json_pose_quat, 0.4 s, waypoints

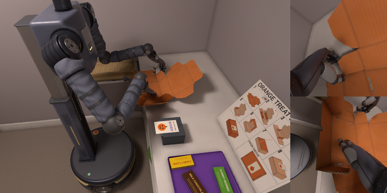R 366 -34 821, -12 -26 -96, 45 85 -29, 30, tips 55 104 75, 26 143 97, 4 153 102, -18 145 97, -39 123 85. L 501 272 828, -12 -6 -99, -92 -38 13, 50, tips 15 -14 124, 21 -79 125, 4 -79 125, -12 -80 121, -28 -81 110. Base. Camera 344 -847 1602, 3 74 -67, 100 -7 -3
{"right": {"position": [0.366, -0.034, 0.821], "rotation": [0.029, -0.237, -0.961, 0.142], "gripper": 0.030, "thumb": [0.055, 0.104, 0.075], "index": [0.026, 0.143, 0.097], "middle": [0.004, 0.153, 0.102], "ring": [-0.018, 0.145, 0.097], "little": [-0.039, 0.123, 0.085]}, "left": {"position": [0.501, 0.272, 0.828], "rotation": [0.058, 0.830, -0.554, -0.033], "gripper": 0.050, "thumb": [0.015, -0.014, 0.124], "index": [0.021, -0.079, 0.125], "middle": [0.004, -0.079, 0.125], "ring": [-0.012, -0.080, 0.121], "little": [-0.028, -0.081, 0.110]}, "base": [0.000, 0.000, 0.000]}

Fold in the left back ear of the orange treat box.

{"right": {"position": [0.364, -0.039, 0.813], "rotation": [0.040, -0.236, -0.956, 0.169], "gripper": 0.016, "middle": [0.004, 0.142, 0.113], "ring": [-0.018, 0.144, 0.098]}, "left": {"position": [0.485, 0.248, 0.838], "rotation": [0.055, 0.791, -0.608, -0.036], "gripper": 0.049, "middle": [0.004, -0.080, 0.124]}}
